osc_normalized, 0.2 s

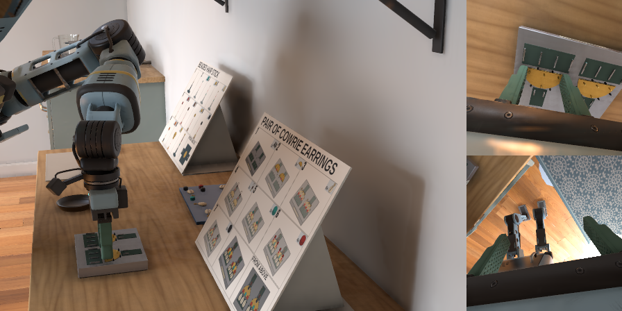R 290 -198 252, 0 0 -100, 0 -100 0, 110. L 446 37 39, 0 0 -100, -49 87 0, 49. Base. Camera 983 -1059 530, -24 94 -26, 97 25 -2

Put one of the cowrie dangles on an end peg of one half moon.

[0.000, 0.000, 0.000, 0.000, 0.000, 0.000, -1.00, 0.005, 0.038, 0.059, 0.001, 0.002, 0.028, 0.11, 0.000, 0.000, 0.000]
